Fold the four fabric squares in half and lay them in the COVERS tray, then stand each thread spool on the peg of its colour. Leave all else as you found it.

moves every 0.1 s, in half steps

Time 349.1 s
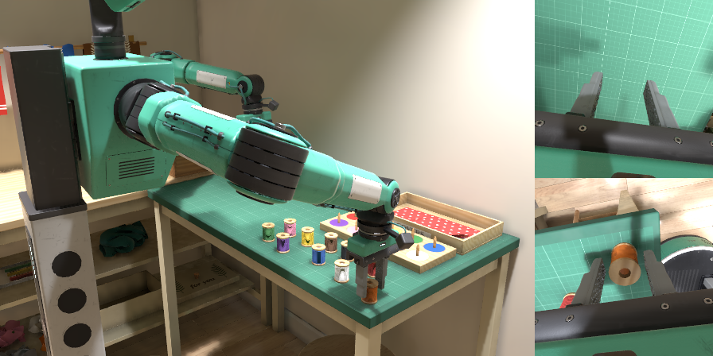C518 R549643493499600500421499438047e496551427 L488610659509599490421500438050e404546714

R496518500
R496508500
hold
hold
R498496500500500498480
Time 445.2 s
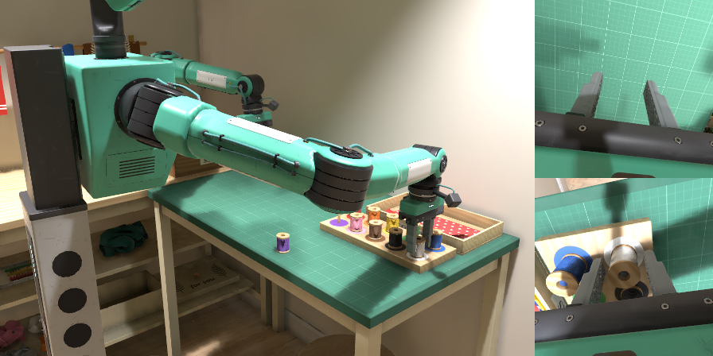C518 R585637532500600501421500439047e526569462 L488610659509599490421500438050e404546714

R494450502
R484448505498498502500
R461456511
R438472517
R426486520
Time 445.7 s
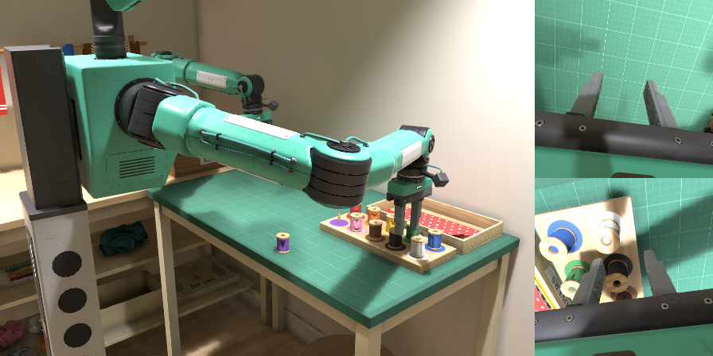C518 R576627535499600500421499438047e525565460 L488610659509599489421500438050e404546714

R422496520
R422500520500500500500
R422500520
R422498520
R422500520
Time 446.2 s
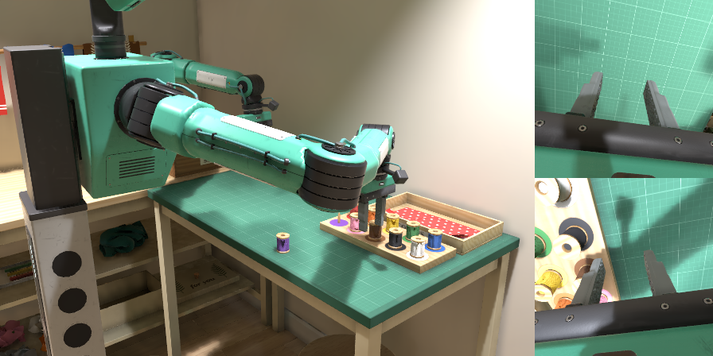C518 R555627540500600500421500438047e522565455 L488610659509599489421500438050e404546714

R422500520
R422500520
R424502520
R424502520
R422502522
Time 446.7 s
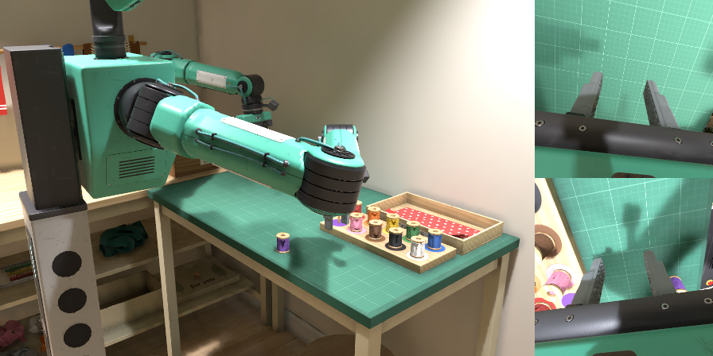C518 R535627545499600500421499438047e522567455 L488610659509599489421500438050e404546714

R422502522e509506515
R424504522
R424504520
R422506520500500500500
R424510520
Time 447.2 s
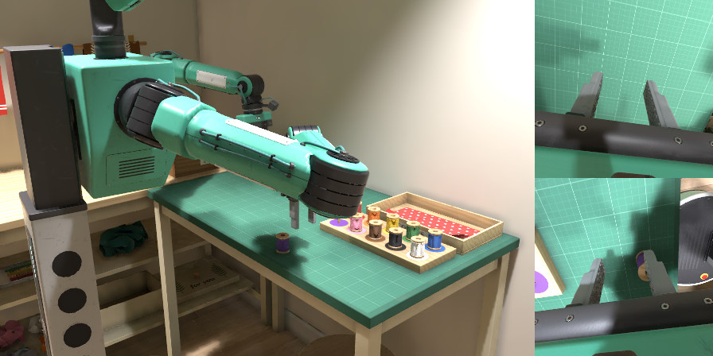C518 R515629551499600500421499438047e524570459 L487610659509599489421500438050e404546714

R428522518
R436536517
R459546511
R482552505
R494548500
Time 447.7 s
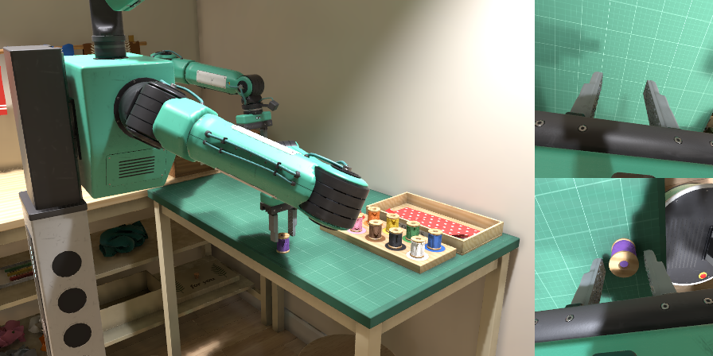C518 R504640554499600500421499438047e525578465 L487610659509599489421500438050e404546714

R498540500
R498530500
R498520500
R498510498
hold
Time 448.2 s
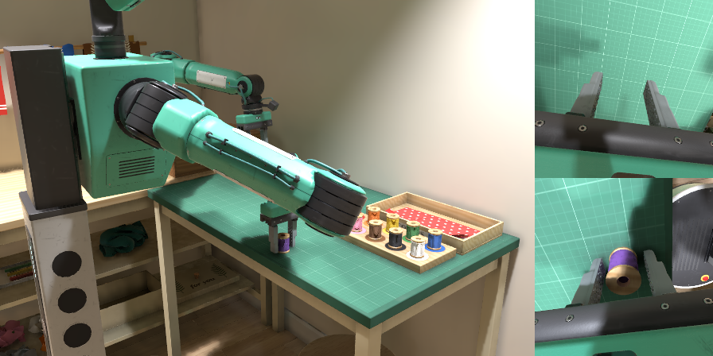C518 R504647554499600500421499438047e524581465 L487610659509599489421500438050e404546714

hold
R498498500500500498477
hold
hold
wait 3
R498490500500500500490
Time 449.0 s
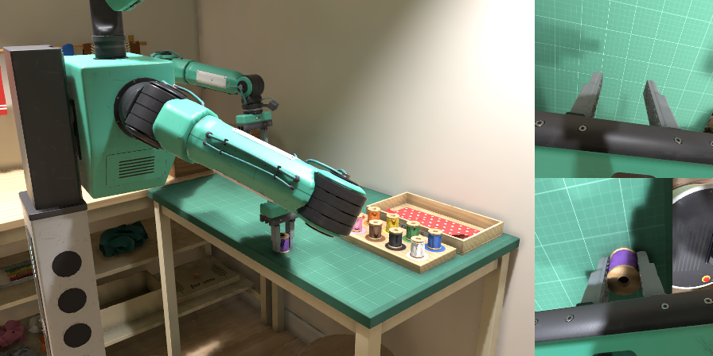C518 R504646554500600500421499438031e524581465 L487610659509599489421500438050e404546714

R498480500
R500466500
R502458500
R507450507e514474505
R517446513502500500500
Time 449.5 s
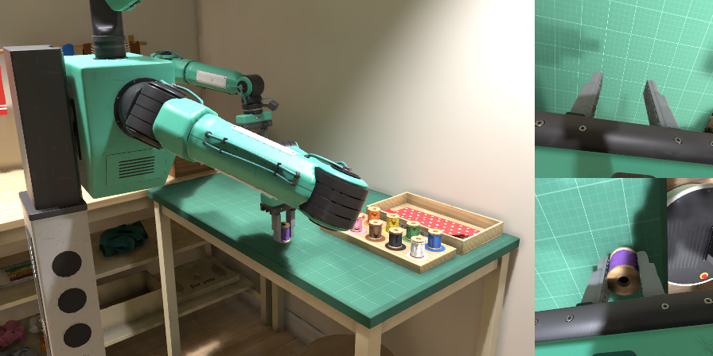C518 R505638554500600500421500438031e525577465 L487610659509599489421500438050e404546714

R530454523
R542468531
R547478538
R547486538
R547492538
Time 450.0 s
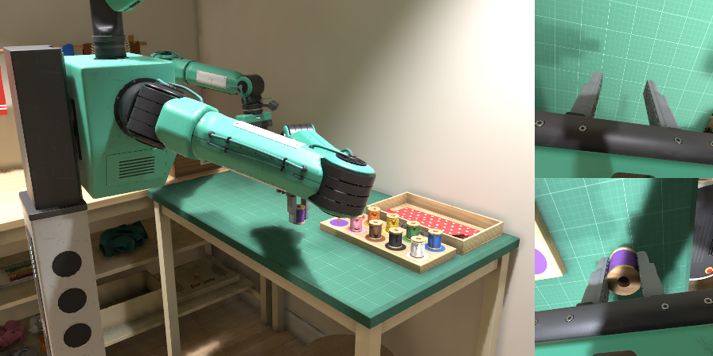C518 R516630563499600501421500439031e529575472 L488610659509599489421500438050e404546714

R549494538500500500500
R549496538
R549498538
R549498538
R551498538
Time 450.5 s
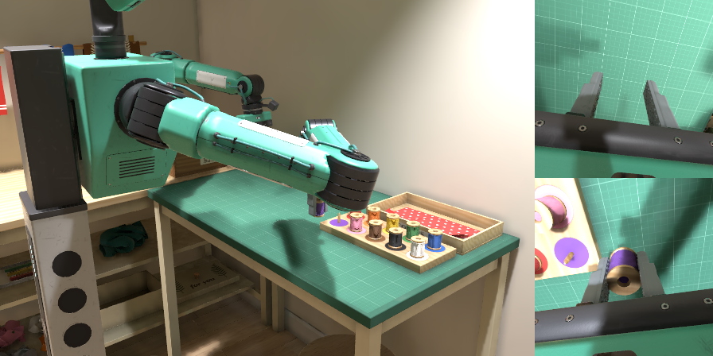C518 R530630573499600500421499439031e533575481 L488610659509599489421500438050e404546714

R549498540
R547498538
R542502531
R534506527
R524508520
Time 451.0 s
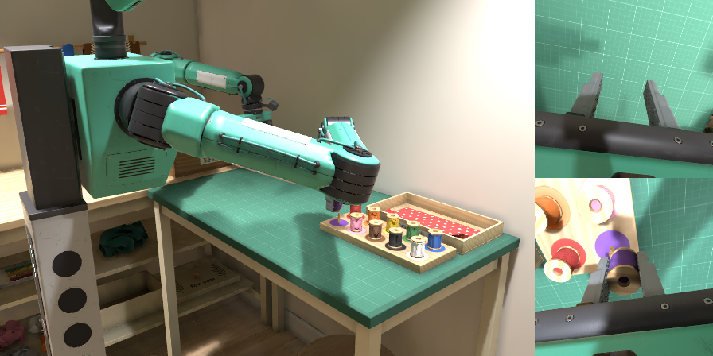C518 R542631583499600500421499439031e535576491 L487610659509599489421500438050e404546714

R515506513
R508502505
hold
hold
hold
R498500500
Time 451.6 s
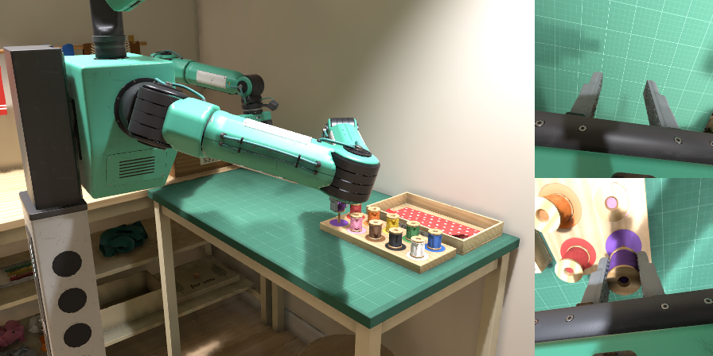C518 R544632584499600501421500439031e535576493 L487610659509599489421500438050e404546714

R498504500
R498508500
R498508500
R498508500
R498508500
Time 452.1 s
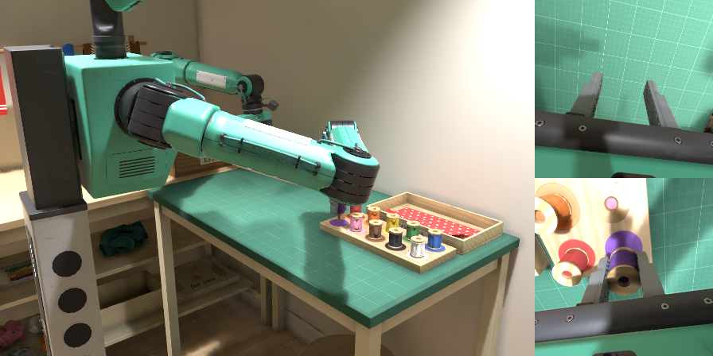C518 R544634585499600501421500439031e535577493 L487610659509599489421500438050e404546714

R498508498
R498506498
R498508498
R498508500
R498508500
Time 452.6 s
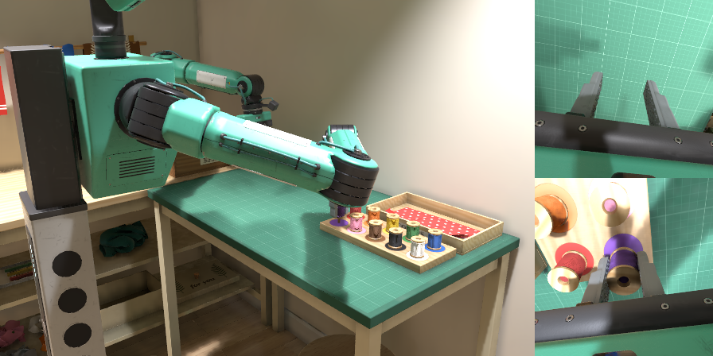C518 R544637584499600501421500439031e535578493 L487610659509599489421500438050e404546714

R498508500
R498508498
R498508498
R500508498
R500508500
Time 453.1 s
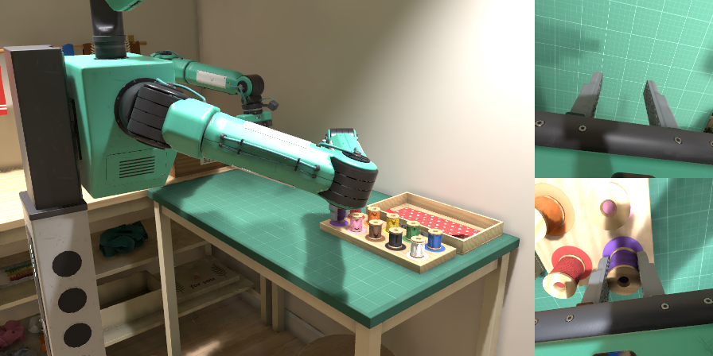C518 R544639584499600501421500439031e535579493 L487610659509599489421500438050e404546714

R498508500
R498508500
R498506500
hold
R498498500
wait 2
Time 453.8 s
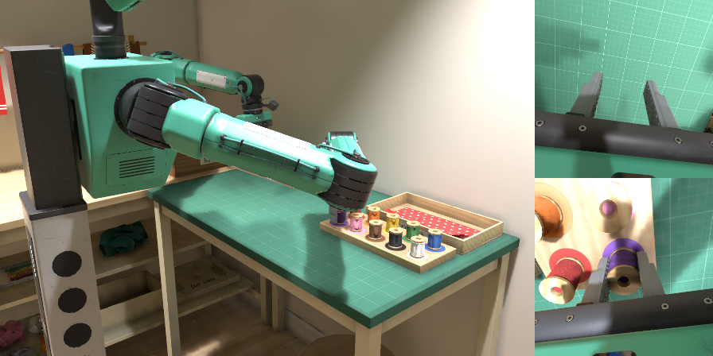C518 R544641585499600501421500439031e534580493 L487610659509599489421500438050e404546714

R498498498
hold
hold
R498498500500500500516
hold
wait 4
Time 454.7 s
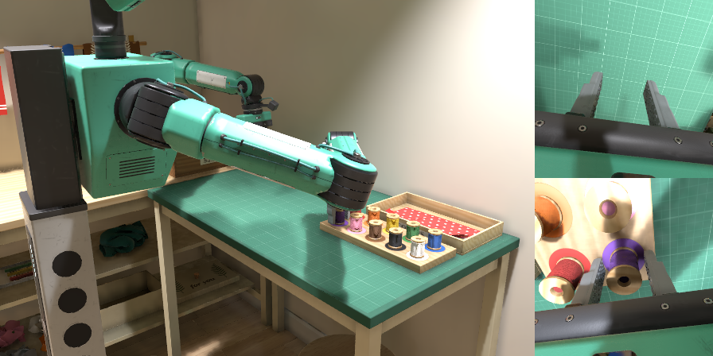C518 R544641585499600501421500439047e534580493 L487610659509599489421500438050e404546714

R498488498
R498476498
R498462498
R498450498
R491440489
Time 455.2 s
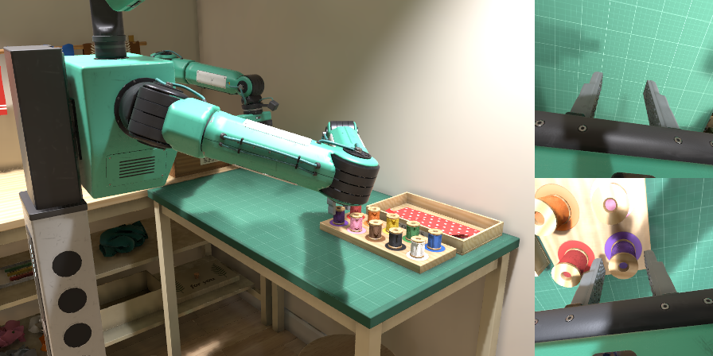C518 R544632584499600501421500439047e535577493 L487610659509599489421500438050e404546714

R484434479498500500500
R477442462
R472454448
R469466439
R469472435500500500540 L498498498500500500540
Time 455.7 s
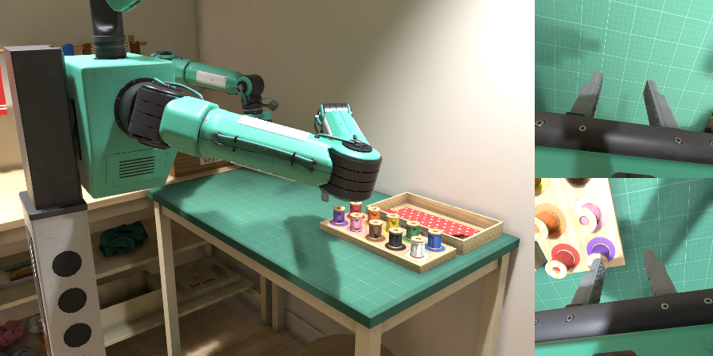C518 R538620572500600500421500439047e534571482 L487610659509599489421500438050e404546714

R469478433500500500540 L498498500500500500540
R467480431500500500540 L498498500500500500540
R467482431500500502539 L498498500500500500535
R467482431
R469486431
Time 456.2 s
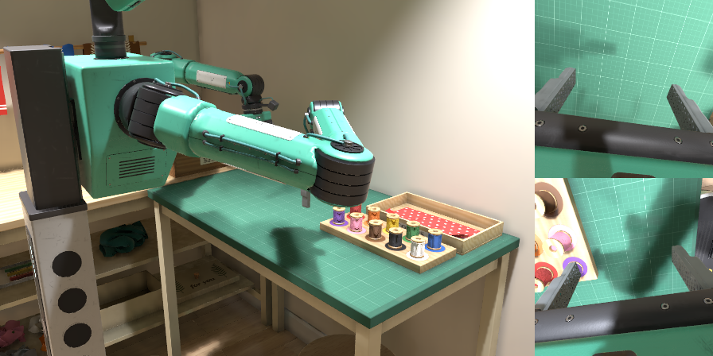C518 R529615554499600500421500438110e527567464 L487610659508599489421500438110e404546714

R469488431
R473492440
R478494450
R483496463
R488498475
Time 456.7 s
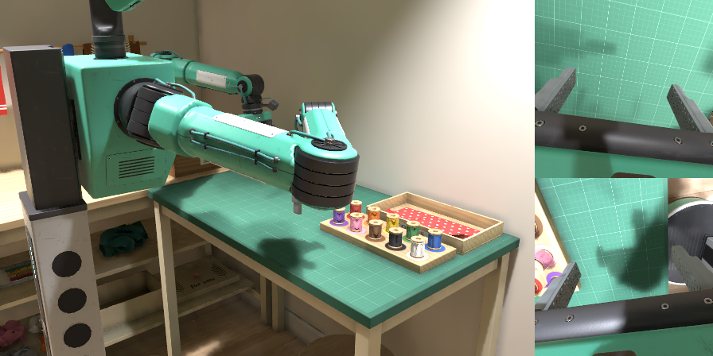C518 R524613540499600500421500438110e519562449 L487610659508599489421500438110e404546714

R493498485
hold
hold
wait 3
L498500498
hold
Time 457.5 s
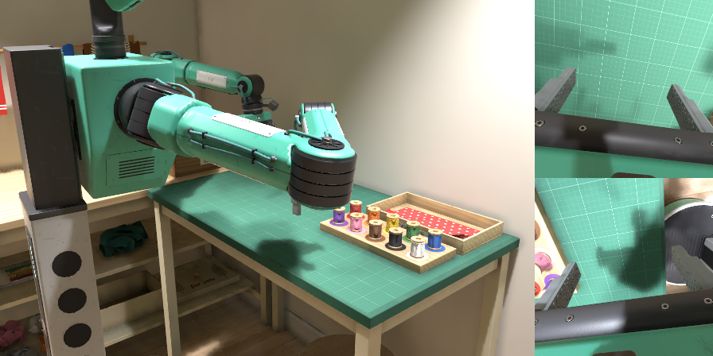C518 R523613539499600500421499438110e517561448 L488610659508599489421500438110e404546714

hold
hold
hold
hold
hold
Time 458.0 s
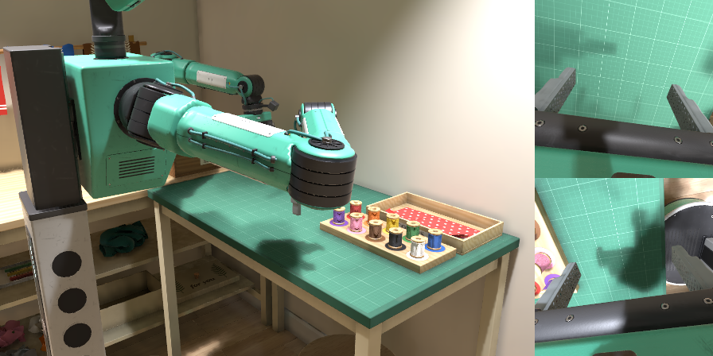C518 R523613539499600500421499438110e517561448 L488610659508599489421500438110e404546714

hold
hold
hold
hold
hold
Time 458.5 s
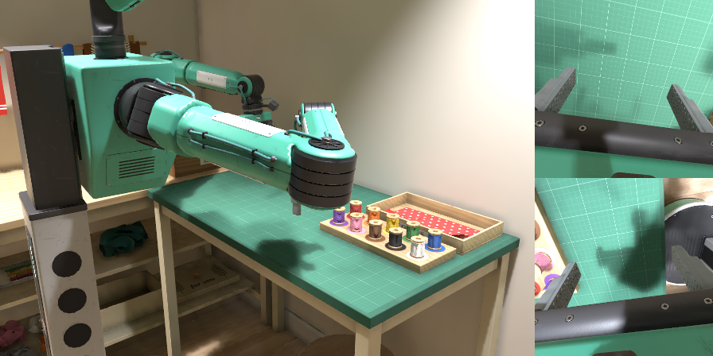C518 R523613539499600500421499438110e517561448 L488610659508599489421500438110e404546714

done
